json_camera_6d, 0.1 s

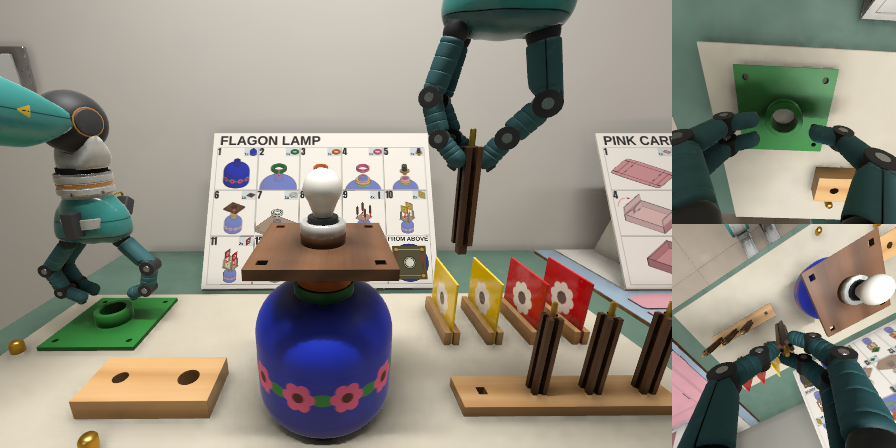R 117 -62 274, -9 95 30, -90 -21 39, 1, tips 0 -12 145, 12 12 147, -12 2 143. L -313 104 451, 0 96 29, 100 0 0, 48, tips 0 34 130, 12 -32 131, -12 -32 131. Base. Head 0 17. Camera 282, 0 -96 -30
{"right": {"position": [0.117, -0.062, 0.274], "rotation": [-0.433, 0.238, -0.870, -0.898, -0.205, 0.390], "gripper": 0.001, "thumb": [0.000, -0.012, 0.145], "index": [0.012, 0.012, 0.147], "middle": [-0.012, 0.002, 0.143]}, "left": {"position": [-0.313, 0.104, 0.451], "rotation": [-0.003, -0.292, 0.956, 1.000, 0.000, 0.004], "gripper": 0.048, "thumb": [0.000, 0.034, 0.130], "index": [0.012, -0.032, 0.131], "middle": [-0.012, -0.032, 0.131]}, "base": [0.000, 0.000, 0.000], "head": [0.000, 0.300]}

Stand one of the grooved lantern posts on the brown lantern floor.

{"right": {"position": [0.084, -0.112, 0.269], "rotation": [-0.428, 0.237, -0.872, -0.900, -0.201, 0.387], "gripper": 0.000, "thumb": [0.000, -0.005, 0.142], "index": [0.012, 0.001, 0.143], "middle": [-0.012, 0.002, 0.143]}, "left": {"position": [-0.313, 0.105, 0.451], "rotation": [-0.004, -0.291, 0.957, 1.000, 0.000, 0.004], "gripper": 0.049, "thumb": [0.000, 0.034, 0.130], "index": [0.012, -0.032, 0.131], "middle": [-0.012, -0.032, 0.131]}, "base": [0.000, 0.000, 0.000], "head": [0.000, 0.300]}
